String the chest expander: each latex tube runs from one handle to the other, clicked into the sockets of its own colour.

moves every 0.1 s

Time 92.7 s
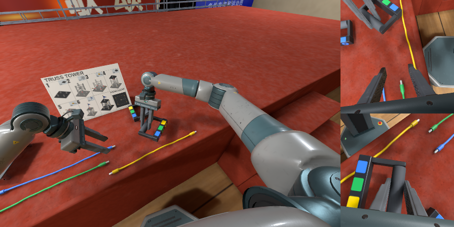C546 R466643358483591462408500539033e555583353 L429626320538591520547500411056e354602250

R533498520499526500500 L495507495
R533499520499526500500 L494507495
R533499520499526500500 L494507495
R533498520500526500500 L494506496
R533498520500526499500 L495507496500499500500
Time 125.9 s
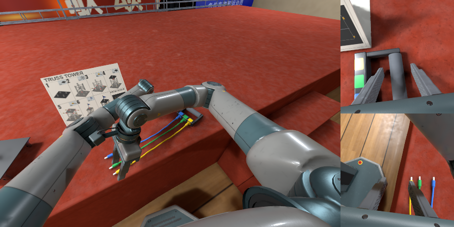C546 R451620292465591477445500583057e542581353 L453657412479590538588500548069e425592312

hold
L500500499500500500460
L500499499500500500460
L500499499500500500460
L500498499500500500465
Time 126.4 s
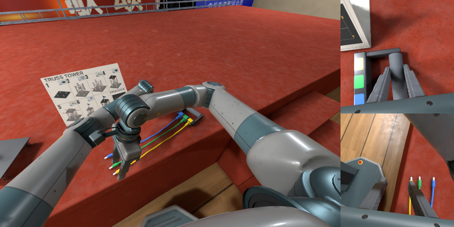C546 R451620292465591477445500583057e542581353 L453657412479590538588500548033e425592312

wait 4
L501498498
hold
hold
L500498498
hold
hold
R498501501 L498480497
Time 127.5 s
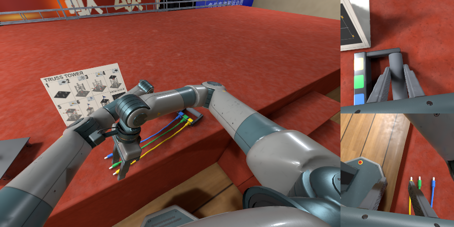C546 R451620292465591477445500583057e542581353 L453657412479590538588500548033e425592312

R495503505 L496465494500502501500
R493505507 L493461491500508501500
R492505508 L491471487500516500500
R492506509 L487484483500522500500
R492505509 L485492481500525500500
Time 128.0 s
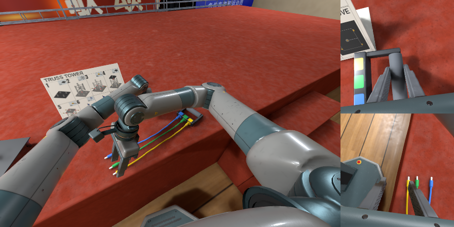C546 R449622295465591477445500583057e542582353 L450647408485590542594500534033e414590311

R492506509 L484497479500526500500
R492505509500501501500 L485498478500526500500
R493505509 L484499477500526500500
R493505510 L484498477500526500500
R493505510 L484499477499526500500
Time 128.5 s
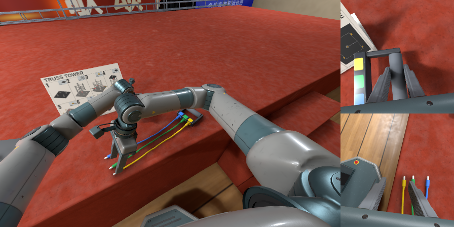C546 R446624299464590477445500584057e543583352 L444647400500590545600500500033e396592302

R493505509 L484498477499526500500
R493505509 L484498477500526500500
R493505509 L484498476500526500500
R493505509 L484498476500526500500
R492505509 L484498476500527500500
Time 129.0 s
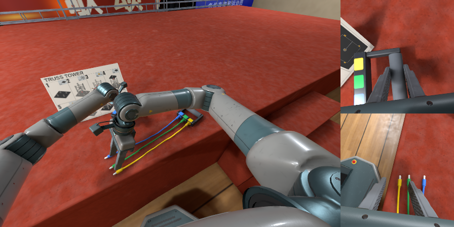C546 R443626303464590477445500584057e543584352 L438647392516590541594500465033e382591294

R493505509 L484498476500526501500
R493505510 L484498476500526500500
R493505510 L484498475500526500500
R493505510 L484499475500526500500
R493505509 L484499475500527500500
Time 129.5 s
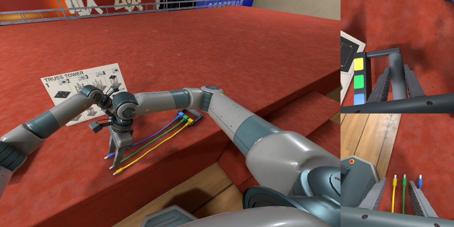C546 R440629307464590477445500584057e542585352 L432647383529590534576500435033e372590286

R494505509 L483499475500526501500
R494505509 L483498475500526501500
R494505510 L483498475500526501500
R493505510 L483498475500527500500
R493505510 L483498474500527500500
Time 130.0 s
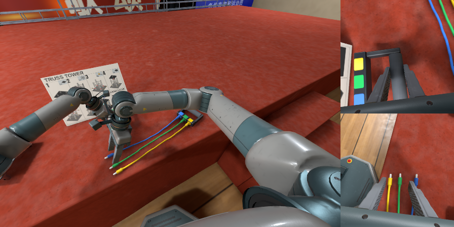C546 R437631311464590477445500584057e541586351 L425647374538590521549500413033e366588281

R493505509 L483498475500526500500
R493505509 L482498474501526500500
R493504509500500501500 L483498474501526500500
R494505509 L483498474501526500500
R494505509 L482498474500526501500
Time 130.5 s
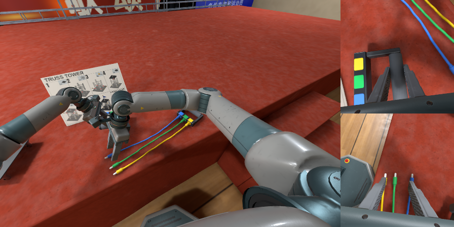C546 R434633315464590476445500584057e540587351 L418647364544590507516500401033e363587278

R494505510 L481498475500526501500
R494505510 L481498475500527500500
R493504510 L481498475500527500500
R493504510 L481498474500527500500
R493504509 L481498474500526500500
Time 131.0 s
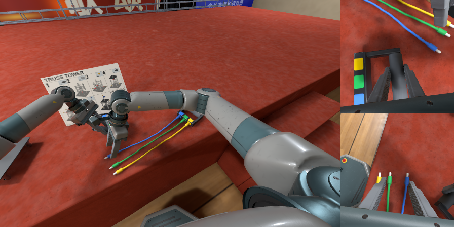C546 R431635319464590476445500584057e538587350 L411647354544590492481500402033e361585277

R494505509 L481498474500526501500
R494505509 L481498474500526501500
R494505510 L481498474500526500500
R494505510 L480498474500526500500
R493505510 L480498475500526500500
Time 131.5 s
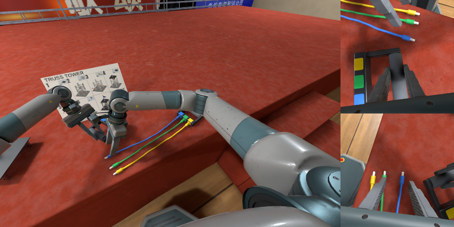C546 R429638323464590476445500584057e537588350 L403647345538590477449500414033e360583276

R493505509 L479498475500526500500
R493505509 L480498476500526500500
R494504509 L479499475500526500500
R496503507 L479498475500526500500
L479500476500526500500e495487499
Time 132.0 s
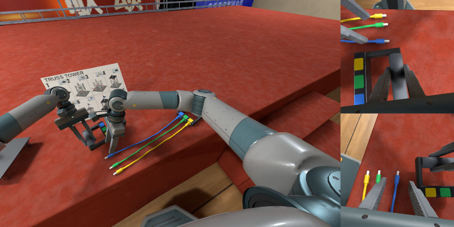C546 R426640326464590476445500584057e535588349 L395647335528590466422500437033e359581275

R500500501500501501500 L482508479500523500500e496490499
L486515483500519500500
L491515489
R501499500500500500500
hold
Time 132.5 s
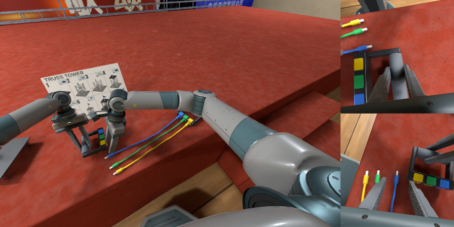C546 R426640326463590476446500584057e535589349 L390651330521590461411500454033e357579274

hold
L501499499
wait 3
R502498498 L502499500
L503499500
hold
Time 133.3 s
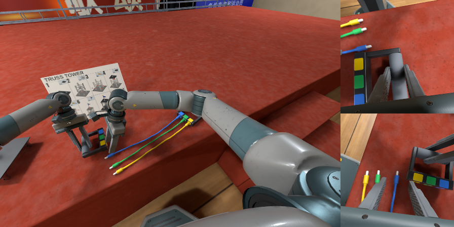C546 R426640326463590476446500584057e535588349 L390652330521590461411500454033e357579274

R502498499
hold
hold
R500514498500500500475
R499529497
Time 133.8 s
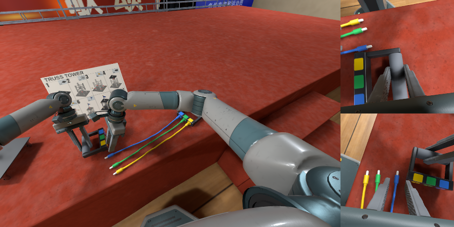C546 R426641326463590477446500584032e535588349 L390652330521590461411500454033e357580274

R497538495
R495536494
R493531494
R492528493
R493522494
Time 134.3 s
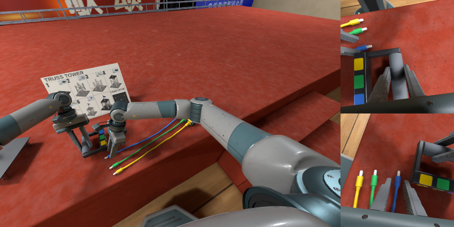C546 R423654324464590476445500584032e533596346 L390652330521590461411500454033e357580274

R495515496
R498508497
hold
hold
R501499500500500500468
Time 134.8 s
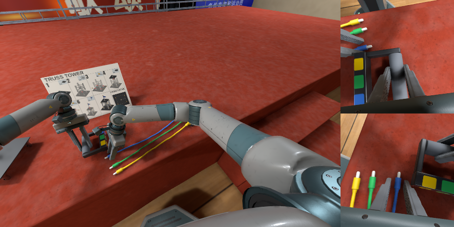C546 R422658323463590476446500584026e532598344 L390652330521590461411500454033e357580274

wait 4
R501499499
hold
hold
R511498504
R520495510
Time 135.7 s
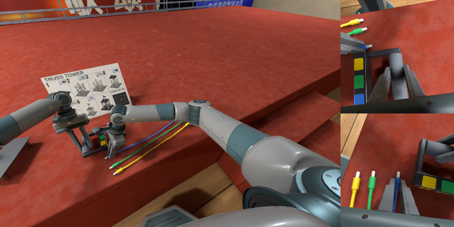C546 R422658324464590476445500584014e532598344 L390652330521590461411500454033e358580274

R525487514
R521479517500501500500
R507479524500502500500
R493484534500503500500
R483491542500503500500
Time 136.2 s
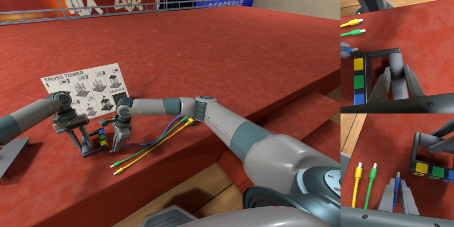C546 R427652331463590477447500585014e537594347 L390652330521590461411500454033e357580274

R478494547500504500500
R476495549501504500500
R476495549501505500500
R476496549501505500500
R477495547501505501500
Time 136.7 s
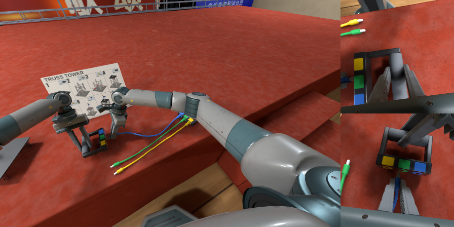C546 R418651350462590478451501587013e527590347 L390652330521590461411500454033e357580274

R484497534
R491498520
hold
hold
R501498500
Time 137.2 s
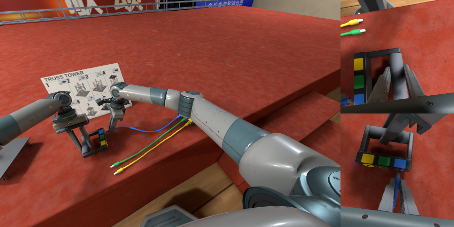C546 R414650359461590480454500589013e522587346 L390652330521590461411500454033e357580274

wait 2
R499499497
R497499496
R492499493
R488499491 L502498500501501500500
R484497488500500501500 L506498502502502498500
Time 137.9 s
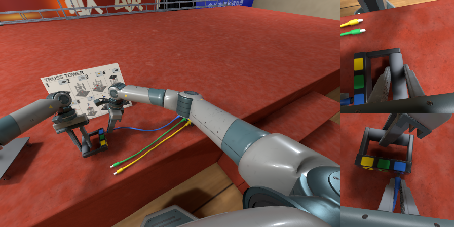C546 R412650357461590480454500589013e520587345 L390652330520590461411500454033e357580274

R482495486499500502500 L512497504503504495500
R479493483498499505500 L518496507504506493500
R479492481497499506500 L522496509505508492500
R479492481
R481493481
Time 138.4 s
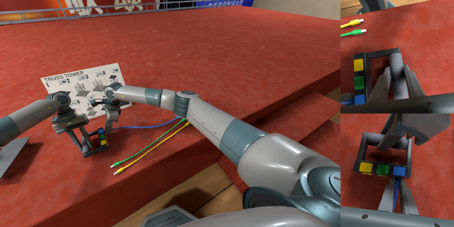C546 R409650356462591481455500589014e517586344 L391652330522590462411503454033e357580273

R487496486497499505500 L514496506502505496500
R493499491497499504500 L508497503501503499500
R501500497498500503500 L503497501500501501500
R508502501499500502500 L500498499499500502500
R510501503 L499498499499499502500
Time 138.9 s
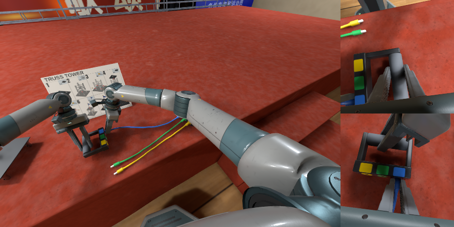C546 R410650356461590481455500589013e518586344 L391652331521590461411502455033e358580274

hold
hold
hold
hold
R507500502501500499518
hold
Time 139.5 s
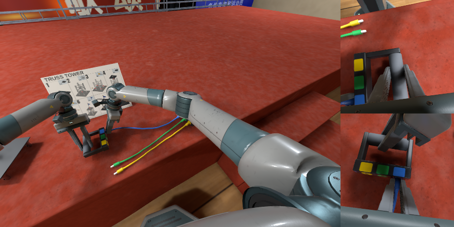C546 R410650356460589480455500589019e519587345 L391652331521590461411501455033e358580275

R506499502
hold
R503490500
R506475502
R512466495500500500506
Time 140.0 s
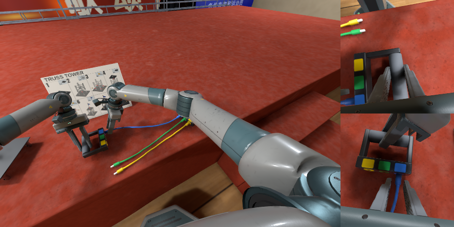C546 R412648357461590481455499589031e520586346 L390652330520590461411500454033e358580274

R519466482500499500500
R526476465500499499511
R530486453500498499500
R533494445500498499508
R534498441499498500500
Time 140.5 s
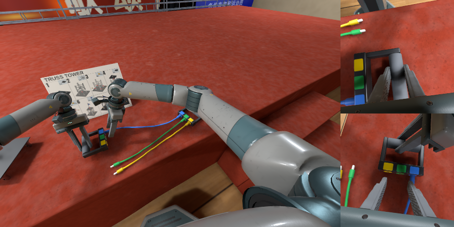C546 R420639346461590481454499589053e531584350 L390652330521590461411500454033e357580274

R535499440499498500503
R535499439499497500500
R535499439
R535500438499497499500
R529499448
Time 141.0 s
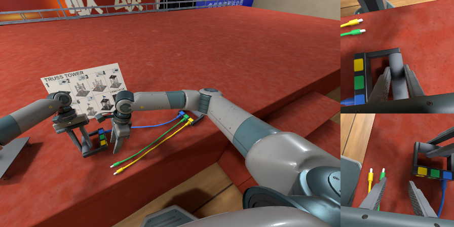C546 R433639323462590480451499587056e542588351 L390652330521590461411500454033e357580274

R520499466
hold
hold
hold
hold
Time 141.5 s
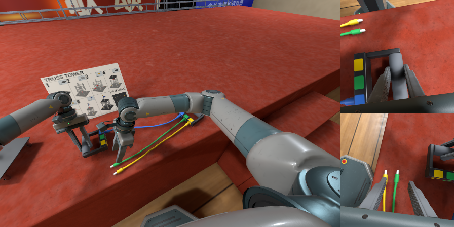C546 R438639315463590479450500587056e544589350 L390652330520590461411500454033e357580274

R499515497500500500478
R496530496500501500500
R494539495
R492536495
R492532494
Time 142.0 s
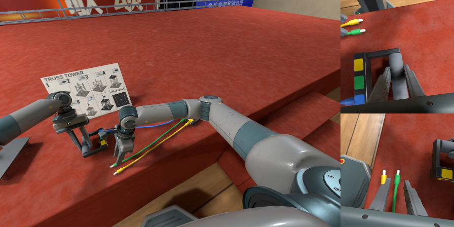C546 R436650314463590479451500587034e543595348 L390652330520590461411500454033e357580274

R492528493
R493522495
R495515496
R497508497
hold
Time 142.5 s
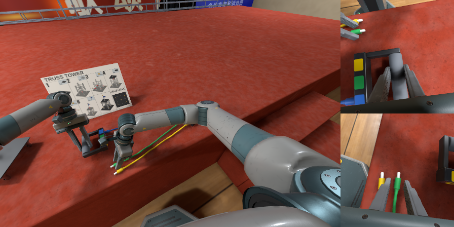C546 R433658312463590479451500587034e541600345 L390652330520590461411500454033e357580274

hold
R501499500500500500466
hold
hold
hold
hold
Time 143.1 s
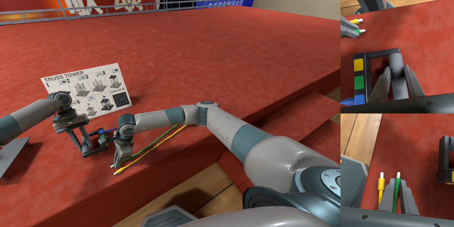C546 R433658312463590479451500587014e541600345 L390652330520590461411500454033e357580274

hold
R509490503
R514482510
R508478524
R495482538500501500500
R482488549
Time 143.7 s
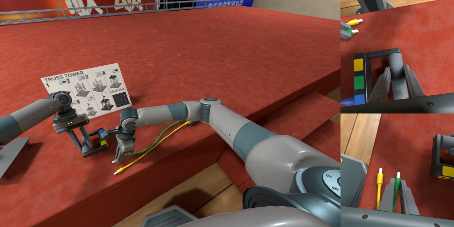C546 R435653318463590479451500587014e543597347 L390652330520590461411500454033e357580275

R474492555501502500500
R472495557501502500500
R472495558
R472495559501502501500
R473496555501502501500
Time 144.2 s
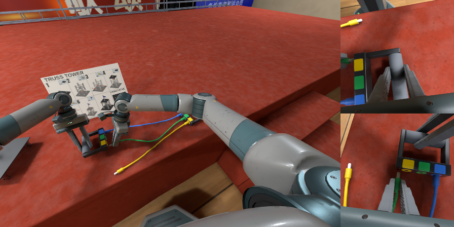C546 R424651339463590479453501588014e535591348 L390652330520590461411500454033e357580274

R480497541
hold
hold
hold
hold
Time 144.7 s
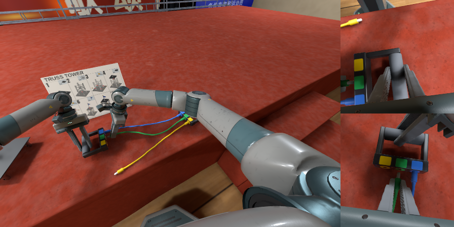C546 R419650350461590480454500589014e529589348 L390652330520590461411500454033e357580274

hold
R500499501
R499500501500499500500
R497499499
R494499496
R490499494
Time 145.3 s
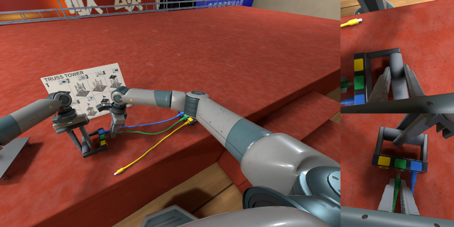C546 R418651350462590480454500589014e528589347 L390652330520590461411500454033e358580274

R486498492 L502498500
R483497489500499501500 L506498502502500498500
R482495486499499502500 L511497505503501496500
R481493484498499504500 L517497507504502495500
R480492482497499506500 L521496509504502494500
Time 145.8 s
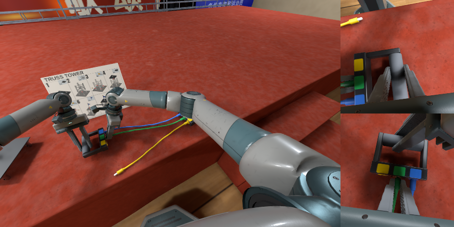C546 R414650347463591480453500588014e523588346 L390652330521590461411501454033e358580274

R482492484 L521496509
R483493484 L520496509
R487495488498499505500 L514497506502501496500
R492498492499499504500 L508498503501500498500
R500499498499499503500 L504498500500500500500
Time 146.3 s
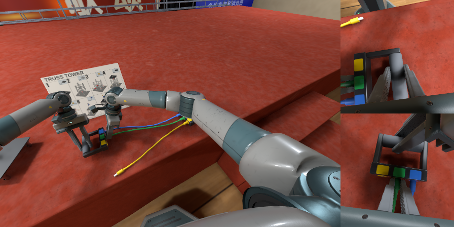C546 R414650347463591480453500588014e523588346 L390652331521590461411501454033e357580274

R507500502500500502500 L501498499500499501500
R508500503500500501500 L500498499
R508500503
L498498498500500500500
hold
hold
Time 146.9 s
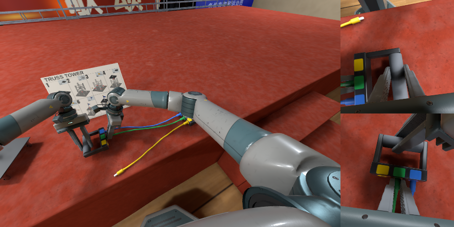C546 R414650348461590480453500588014e525589346 L391652331521590461411501454033e358580274

hold
R506500503500500499517
hold
hold
hold
R503490500
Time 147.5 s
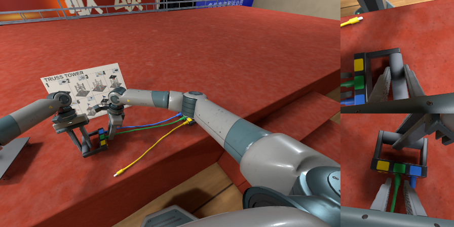C546 R415651349462590480453500588031e525589346 L390652330520590461411500454033e357580274

R506475501
R512465495501499500506
R520466482501497500500
R528476465500495499508
R533486453500493499500
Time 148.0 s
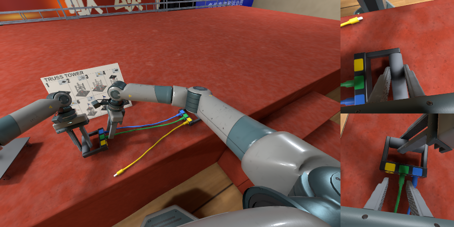C546 R420641345462590480451499587045e530584349 L390652330520590461411500454033e357580274

R536493445500493499508
R537497442500492500500
R537499440499492500503
R538499440499491500500
R538500439499491499500
